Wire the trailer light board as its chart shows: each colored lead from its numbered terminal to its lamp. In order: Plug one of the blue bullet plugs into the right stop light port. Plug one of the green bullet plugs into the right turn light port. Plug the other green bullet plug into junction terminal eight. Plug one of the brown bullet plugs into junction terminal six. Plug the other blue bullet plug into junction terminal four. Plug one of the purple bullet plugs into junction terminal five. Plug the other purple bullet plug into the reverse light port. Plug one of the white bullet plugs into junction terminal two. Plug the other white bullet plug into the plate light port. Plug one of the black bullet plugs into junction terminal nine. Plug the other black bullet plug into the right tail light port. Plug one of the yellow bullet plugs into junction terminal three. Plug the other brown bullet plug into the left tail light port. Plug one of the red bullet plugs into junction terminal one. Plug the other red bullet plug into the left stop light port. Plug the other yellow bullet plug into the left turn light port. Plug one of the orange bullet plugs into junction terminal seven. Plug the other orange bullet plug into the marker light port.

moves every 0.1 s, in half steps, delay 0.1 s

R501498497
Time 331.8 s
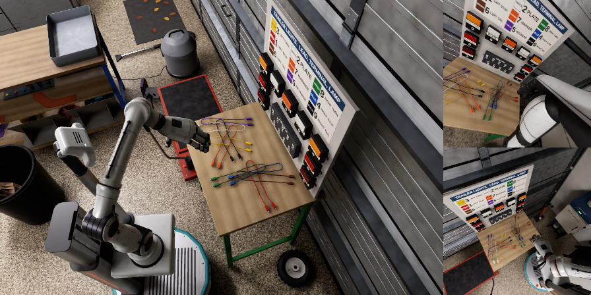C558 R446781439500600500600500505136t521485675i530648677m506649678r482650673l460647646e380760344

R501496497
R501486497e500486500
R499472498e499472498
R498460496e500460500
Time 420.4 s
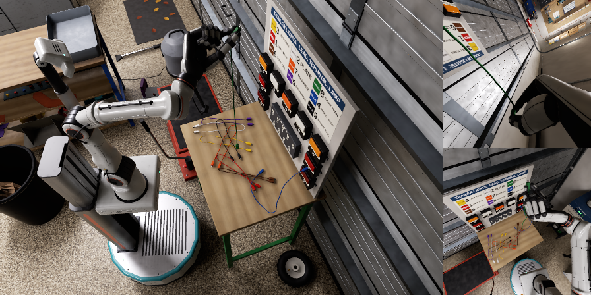C558 R498661460585458530467500594000t523552676i523580678m510564589r486561579l469560573e358724426

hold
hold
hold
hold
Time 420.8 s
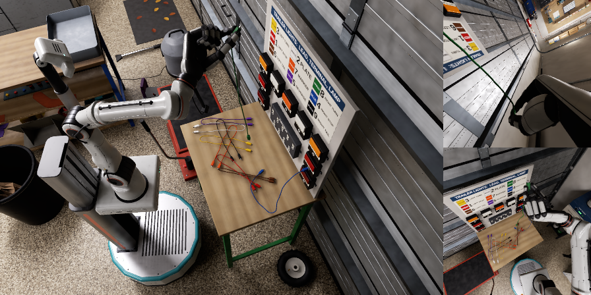C558 R498661460585458530467500594000t523552676i523580678m510564589r486561579l469560573e359724426

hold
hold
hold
Rt503520493
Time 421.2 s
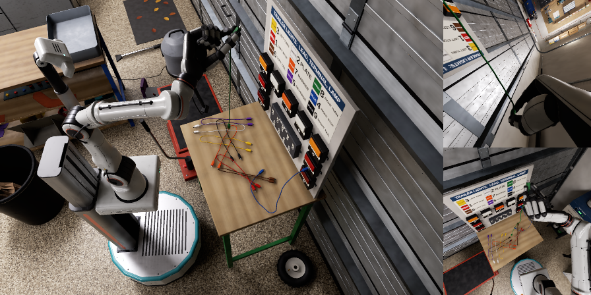C558 R498661460585458530467500594000t523552676i523580678m510564589r486561579l469560573e359724426

hold
hold
hold
hold
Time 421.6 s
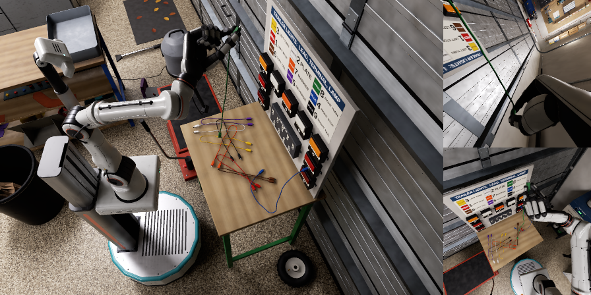C558 R498661460585458530467500594000t522552676i523581678m510564589r486561579l469560573e358724426

hold
hold
hold
hold
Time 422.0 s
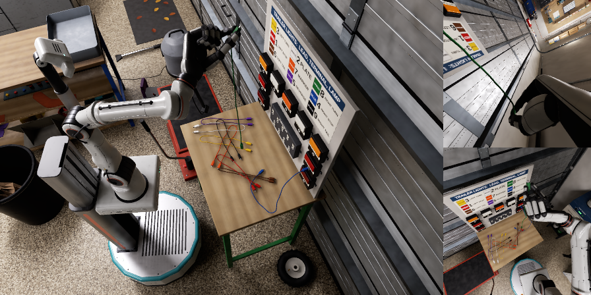C558 R498661460585458530467500594000t522552676i523581678m510564589r486561579l469560573e359724426

hold
hold
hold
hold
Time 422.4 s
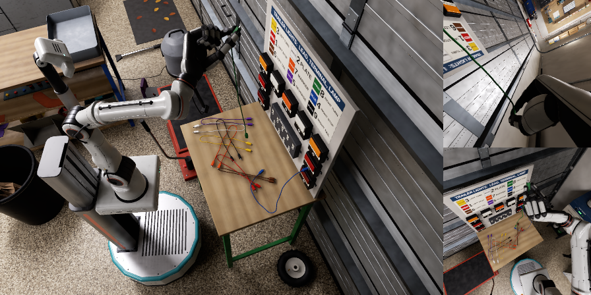C558 R498661460585458530467500594000t522552676i523581678m510564589r486561579l469560573e359724426

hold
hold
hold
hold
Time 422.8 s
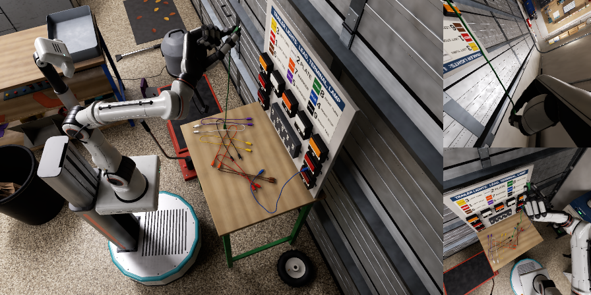C558 R498661460585458530467500594000t522552676i523581678m510564589r486561579l469560573e359724426

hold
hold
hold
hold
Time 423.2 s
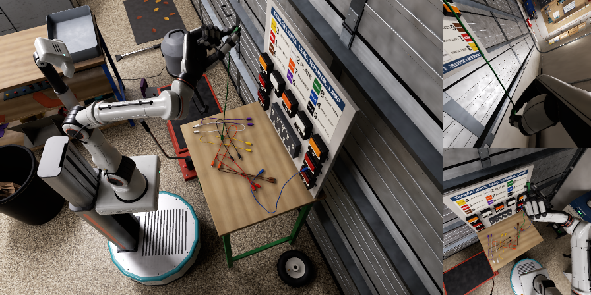C558 R498661460585458530467500594000t522552676i523581678m510564589r486561579l469560573e358724426

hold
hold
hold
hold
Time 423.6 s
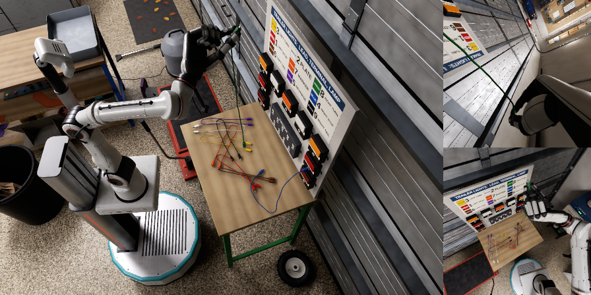C558 R498661460585458530467500594000t522552676i523581678m510564589r486561579l469560573e359724426

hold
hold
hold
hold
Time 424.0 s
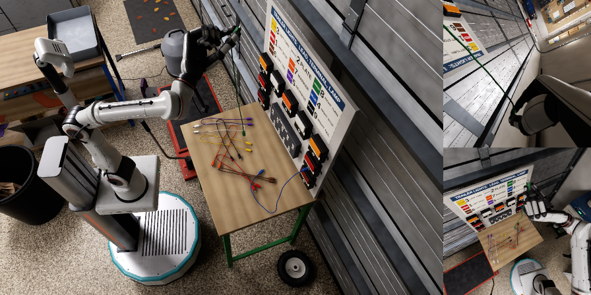C558 R498661460585458530467500594000t522552676i523581678m510564589r486561579l469560573e359724426

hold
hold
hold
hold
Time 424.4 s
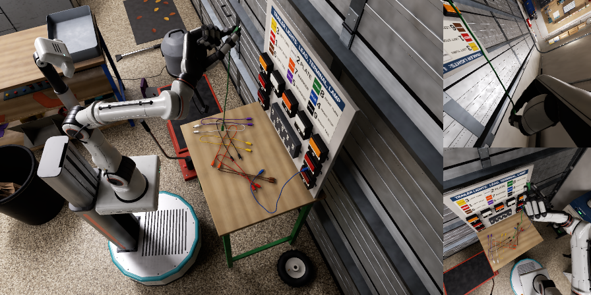C558 R498661460585458530467500594000t522552676i523581678m510564589r486561579l469560573e359724426

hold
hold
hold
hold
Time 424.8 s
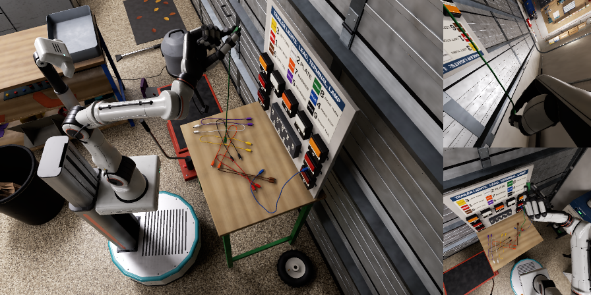C558 R498661460585458530467500594000t522552676i523581678m510564589r486561579l469560573e358724426

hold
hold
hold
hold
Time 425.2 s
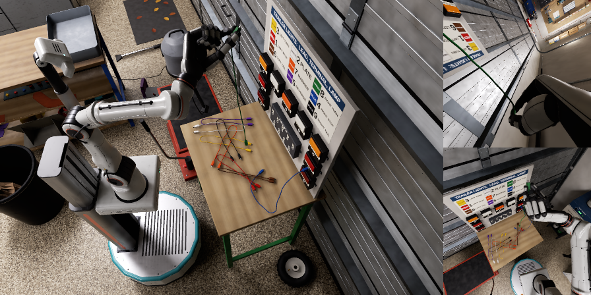C558 R498661460585458530467500594000t522552676i523581678m510564589r486561579l469560573e359724426

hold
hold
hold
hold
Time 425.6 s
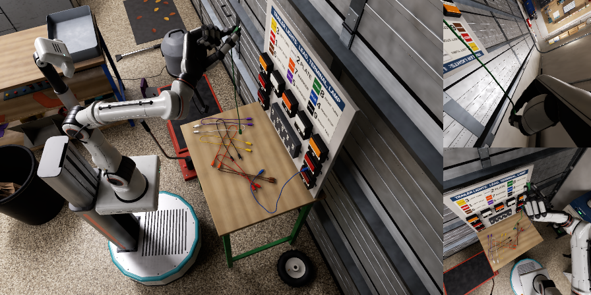C558 R498661460585458530467500594000t522552676i523581678m510564589r486561579l469560573e359724426

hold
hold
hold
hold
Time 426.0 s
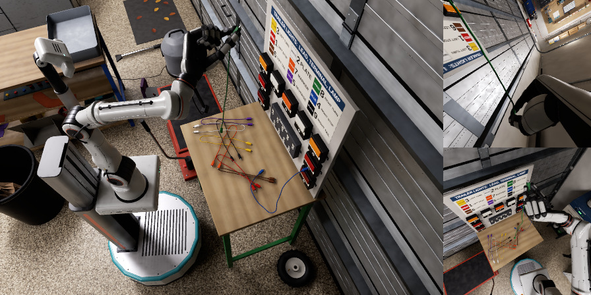C558 R498661460585458530467500594000t522552676i523581678m510564589r486561579l469560573e359724426

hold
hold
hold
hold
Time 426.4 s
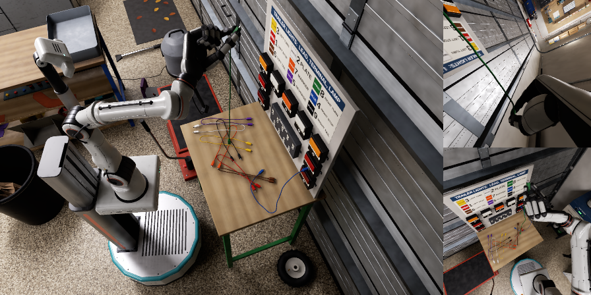C558 R498661460585458530467500594000t522552676i523581678m510564589r486561579l469560573e358724426

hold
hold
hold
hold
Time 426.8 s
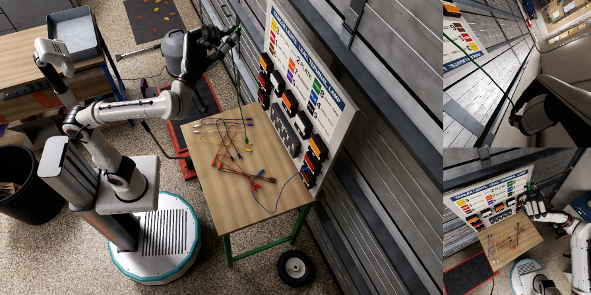C558 R498661460585458530467500594000t522552676i523581678m510564589r486561579l469560573e359724426

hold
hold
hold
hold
